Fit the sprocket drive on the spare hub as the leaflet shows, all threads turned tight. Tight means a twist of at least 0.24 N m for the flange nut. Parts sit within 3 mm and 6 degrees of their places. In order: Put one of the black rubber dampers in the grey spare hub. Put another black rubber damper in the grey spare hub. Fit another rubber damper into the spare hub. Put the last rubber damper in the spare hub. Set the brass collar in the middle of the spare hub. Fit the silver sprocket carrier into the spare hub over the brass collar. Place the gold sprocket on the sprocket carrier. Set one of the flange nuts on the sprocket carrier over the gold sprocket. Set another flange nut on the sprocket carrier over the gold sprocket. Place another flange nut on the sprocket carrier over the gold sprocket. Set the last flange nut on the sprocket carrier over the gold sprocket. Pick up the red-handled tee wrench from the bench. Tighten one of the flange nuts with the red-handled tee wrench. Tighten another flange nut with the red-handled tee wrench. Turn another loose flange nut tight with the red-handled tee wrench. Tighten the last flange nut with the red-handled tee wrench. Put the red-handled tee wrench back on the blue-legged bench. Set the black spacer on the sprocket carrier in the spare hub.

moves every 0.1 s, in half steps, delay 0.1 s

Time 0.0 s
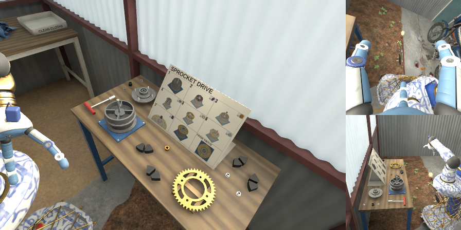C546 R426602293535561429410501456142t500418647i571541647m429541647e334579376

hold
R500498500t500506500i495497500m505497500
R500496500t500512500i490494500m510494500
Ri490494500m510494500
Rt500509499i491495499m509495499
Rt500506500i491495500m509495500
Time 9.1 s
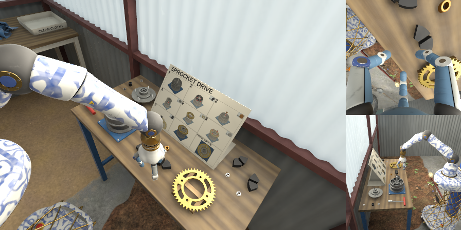C546 R491669342500600500598500478062t500461647i534519647m466519647e426559329

R543502551500486500500
R539518547500486500500
R524526528
R508528511
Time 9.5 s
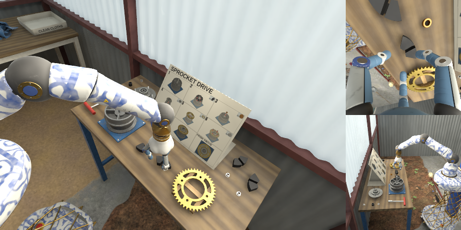C546 R499672351499600500599500487062t500461647i534519647m466519647e430569333

R500518500
hold
hold
R500498500
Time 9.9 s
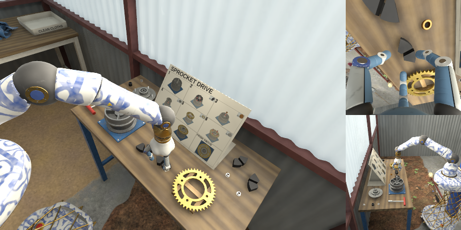C546 R499674351500600500599500487062t500461647i534519647m466519647e431570333

hold
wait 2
R503512505
R505524509
R505532509500498500500
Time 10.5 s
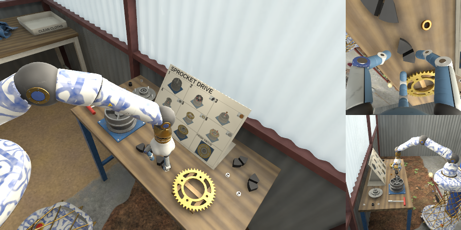C546 R499677352500600500599500487062t500461647i534519647m466519647e431572334

R505532507
R502530502
R502522502
R500512500
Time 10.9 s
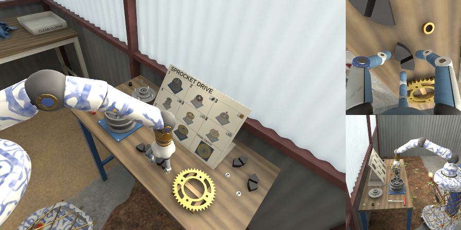C546 R500683353500600500599500488062t500461647i534519647m466519647e433577335

hold
hold
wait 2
Rt500506500i495497500m505497500
Rt500511500i490495500m510495500
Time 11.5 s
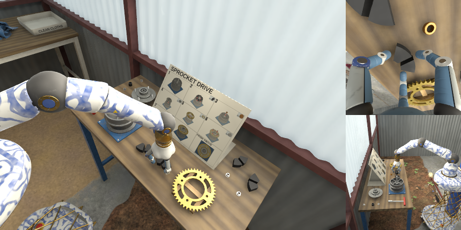C546 R500683353500600500599500488061t500462647i533519647m467519647e433577335

Rt500512500i489494500m511494500
Rt500502499i497499499m503499499
Rt500505498i494496498m506496498
Rt500505498i493496497m507496497
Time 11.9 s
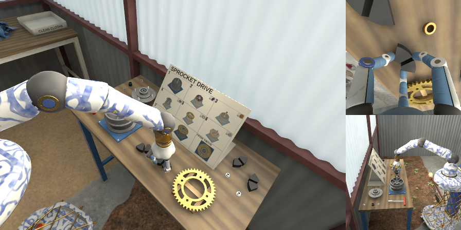C546 R500683353500600500599500488044t500470646i526515646m474515646e433577335

hold
hold
hold
R500482500
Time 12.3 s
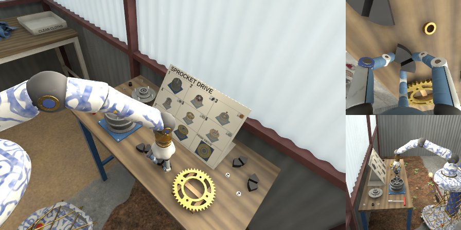C546 R500683353500600500599500488042t500471646i525515646m475514646e433577335

R497460504500500498500
R489440519503502492500
R482432536507502483500e461424502
R473438557512502474500
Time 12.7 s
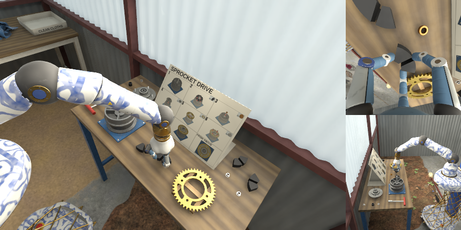C546 R498672357507600502599494487042t500471646i525515646m475514646e428566335

R467452570515502466500
R464460575520502465500
R462462573522502465500
R456458576525502469500
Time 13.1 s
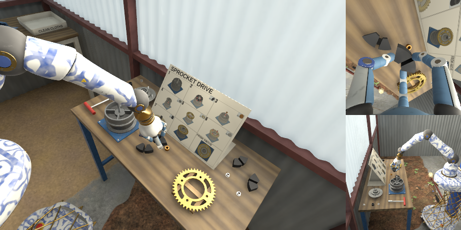C546 R492663372532594515594471483042t500471646i525515646m475514646e415551338

R448452585526502474500
R439446592520502489500
R433444595511502506500
R432448589501500522500
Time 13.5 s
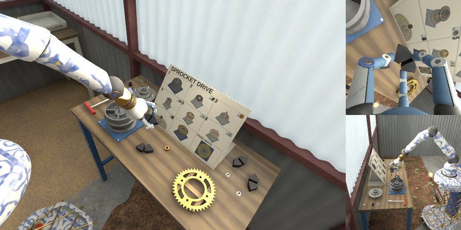C546 R479652391540587527591465476042t500471646i525515646m475514646e403542342

R432450576489500533500
R438456563482502536500
R439460557476502537500m506498498
R439462555474502535500
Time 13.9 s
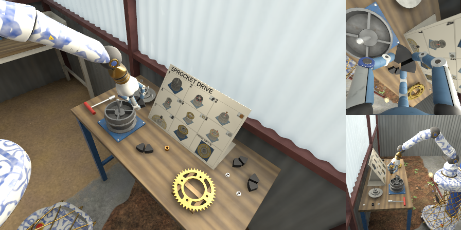C546 R465643406519597517596485478042t500471646i525515646m475514646e397544351

R437466555475502533500
R446494546478502525500
R463524533483502516500
R481536517
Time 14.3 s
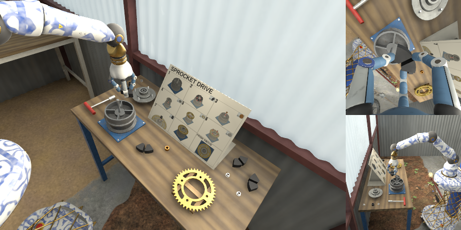C546 R453641415501600501597499477042t500471646i525515646m475514646e397552360

R495532505497500504500
R500520498
hold
hold
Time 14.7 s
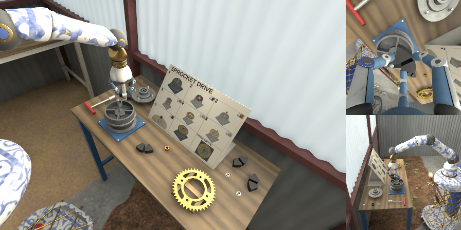C546 R453646416500600500597500477042t500471646i525515646m475514646e398555362

hold
hold
R500500500
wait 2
R500514498
R500530498
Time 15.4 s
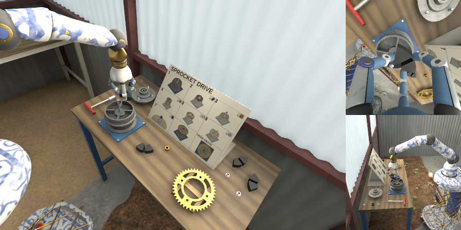C546 R453646416500600500597500477042t500471646i525515646m475514646e399555362

R500542498500502500500
R500542498
R500536498
R500530500
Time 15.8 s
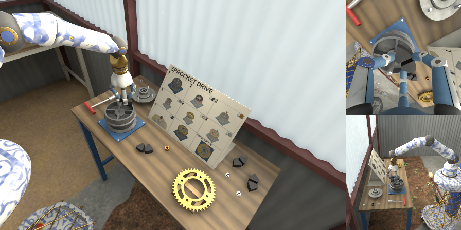C546 R453654415500600500597500476042t500471646i525515646m475514646e400558364

R500516500
R500506500
hold
hold
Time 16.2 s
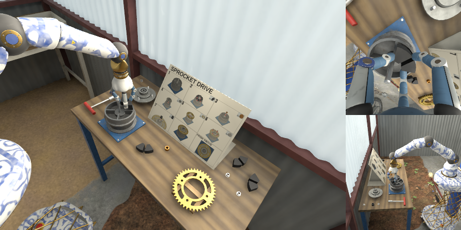C546 R453658415500600500597500476042t500471646i525515646m475514646e400559364

R500498500
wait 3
R500506500
R500514500
R500518500
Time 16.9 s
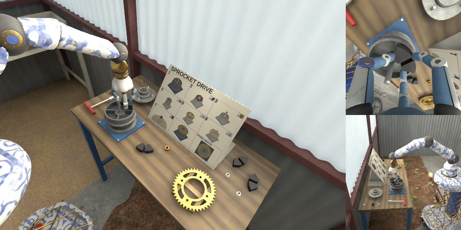C546 R453659415500600500597500476042t500471646i525515646m475514646e401560365

R500516500
R500510500
hold
hold
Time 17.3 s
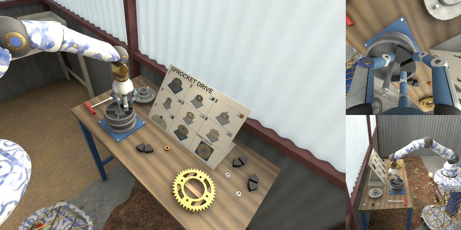C546 R453661415500600500597500476042t500471646i525515646m475514646e401561365

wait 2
Rt500502499i497498499m503499499
Rt500499500i499500500m501500500
Ri501501500m499500500
Rt500498500i502501500m498501500
Rt500498500i502501500
Ri502501500
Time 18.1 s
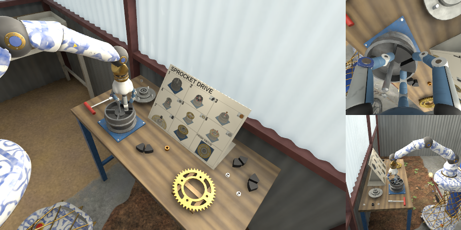C546 R453661415500600500597500476046t500469646i527515646m473515646e401561365

Rm499501500
hold
R500494500i501501500
R500486500i501501500
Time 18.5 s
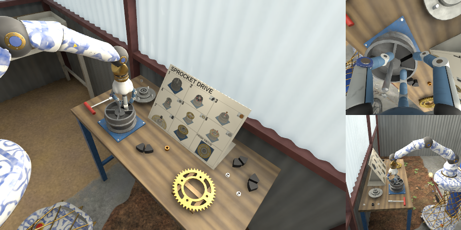C546 R453661415500600500597500476048t500468646i528516646m473516646e401560365

R500482500t500499500i501500500
R500482500m499501500
R500488500
hold
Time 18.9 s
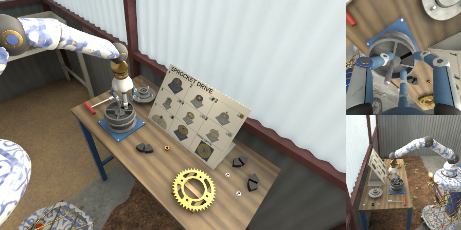C546 R453658415500600500597500476050t500467646i529516646m472516646e400559364

hold
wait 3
R500480498t500494500i505503500m495503500
R503458496502500498500
R514438488509504491500
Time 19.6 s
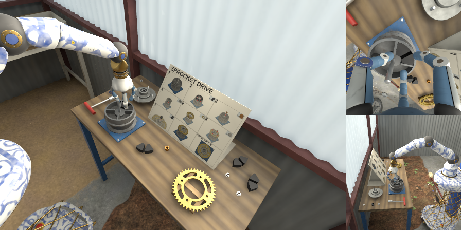C546 R453655415500600500597500476055t500464646i531517646m470518646e399557363

R526432478517508482500
R540454466524514477500
R547482461526516476500
R546502463523516479500
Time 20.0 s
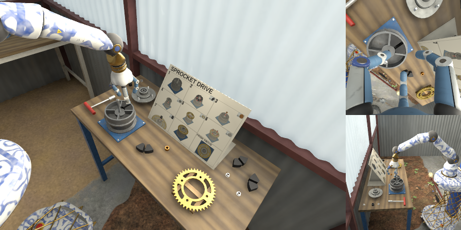C546 R460644410513598513595491469062t500461646i534519646m467520646e395545354

R542510464519514481500
R544518450519516479500
R551524433519522481500
R550528415509526493500
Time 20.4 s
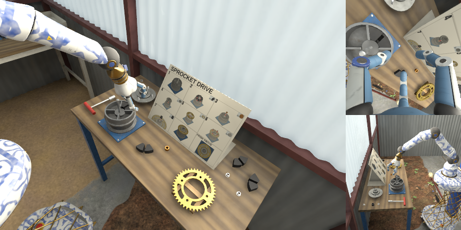C546 R470647401530592525588483456062t500461646i534519646m467520646e397541347

R543530407495526509500
R534528412484524524500
R524528423481520533500
R519538432478516537500
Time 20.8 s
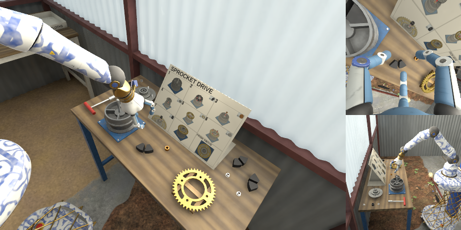C546 R478653382525595516580489441062t500461646i534519646m467520646e404545346

R515552442478514535500
R509568465483510530500
R506574487489504521500
R502562498
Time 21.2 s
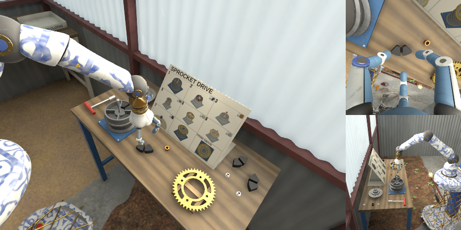C546 R480665372503600502576499435062t500461646i534519646m467520646e415559349

R500544500
R498520500500500500500
hold
R500500502
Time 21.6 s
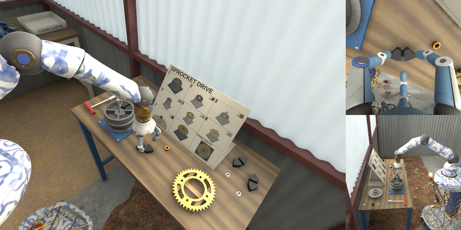C546 R480673372500600500576500435062t500461646i534519646m467520646e417563350

hold
hold
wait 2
R500512500
R500528500
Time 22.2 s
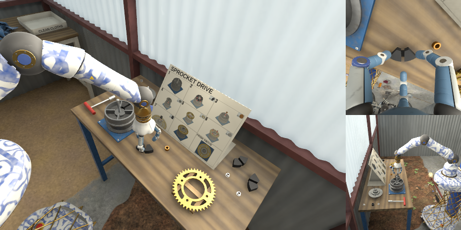C546 R480673372500600500576500435062t500461646i534519646m467520646e418563351

R500538500e514518498
R498538500
R498530500
R500524500
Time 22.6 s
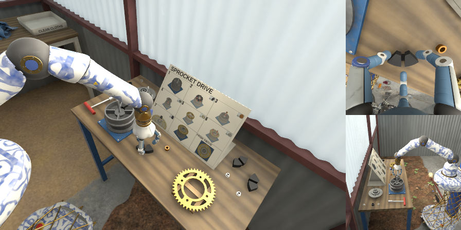C546 R480681372500600500576500435062t500461646i534519646m467520646e420567351

R500512500
R500504500
R500500500
hold
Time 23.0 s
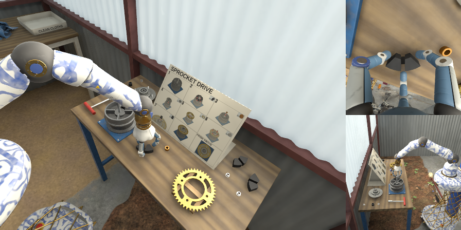C546 R480683372500600500576500435062t500461646i534519646m467520646e421568351

hold
Rt500505500i496498500m504497500
Rt500511500i491495500m509494500
Rt500511500i490495500m510494500
Ri493496500m506496500
Rt500503499i496498499m504498499
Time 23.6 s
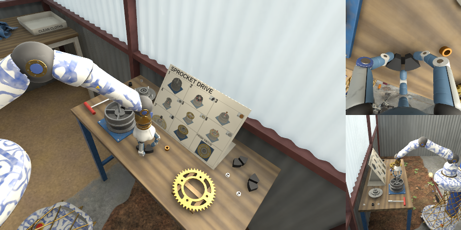C546 R480683372500600500576500435044t500470647i527515646m474515646e421568351

Rt500504499i494496498m506497498
hold
Rt500506499i493496498m507496498
Rt500506498
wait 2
R500482500
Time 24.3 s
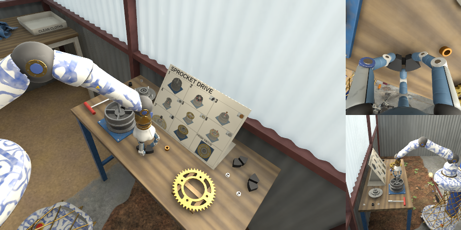C546 R480683372500600500576500435042t500472646i525515646m475515646e421568351

R498460500502502498500
R491436503506504489500
R485422506511504479500
R474420512516508472500
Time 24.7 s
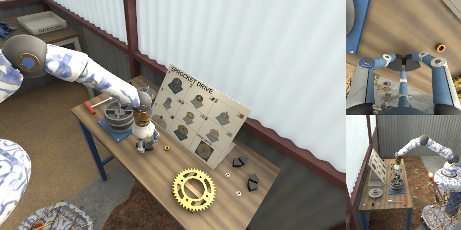C546 R479674373506600503575498434042t500472646i525515646m475515646e414557349

R465426519521514469500
R451438529527518472500
R436446537530522476500
R418454548525528494500
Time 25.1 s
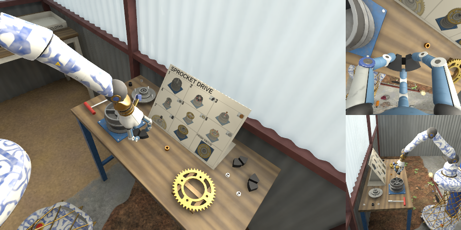C546 R471659378528594518566495425042t500472646i525515646m475515646e400540343

R408460559516532513500
R416468562502530529500
R424472557490528537500
R431476552482526540500
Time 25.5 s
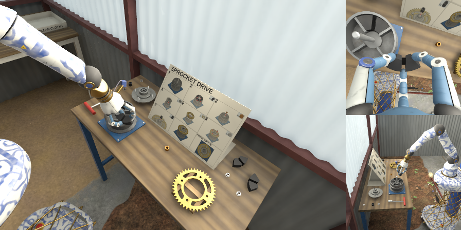C546 R453651390523595520548506413042t500472646i525515646m475515646e385536349

R438480549478526537500
R456506546478520527500
R480532539481514519500
R494542525
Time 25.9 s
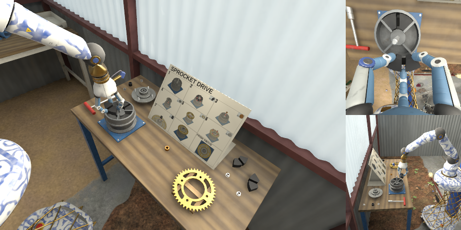C546 R441650399503600503531502405042t500472646i525515646m475515646e383544361

R502534510497502504500
R502518500
R500506500500500500500
hold
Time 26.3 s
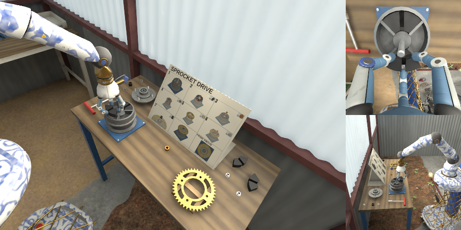C546 R441656401500600500529500404042t500472646i525515646m475515646e385548364

hold
hold
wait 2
R499504504500498498500
R499508508
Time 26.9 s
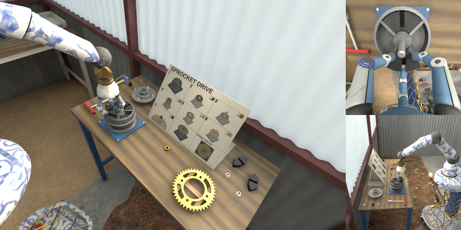C546 R441656402500600500530500404042t500472646i525515646m475515646e385548364

R499506508500498498500
hold
hold
hold
hold
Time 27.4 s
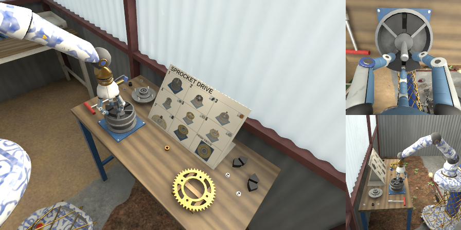C546 R441657403501600500530500405042t500472646i525515646m475515646e385548365

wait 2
R500504500498500500500
R500510498
R500514498
R500514498
R500512500
